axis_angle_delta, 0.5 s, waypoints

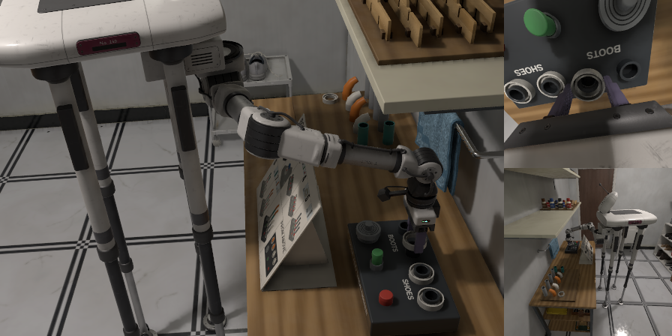R 615 -453 103, 0 0 -100, 21 98 0, 56. Base. Camera 47 -1393 1091, 15 80 -58, 97 -23 -7

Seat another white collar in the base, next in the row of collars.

position: 0.0 0.0 -0.6; rotation: -0.93 -0.32 0.14 0.3; gripper: 4.7
base: 0.0 0.0 0.0
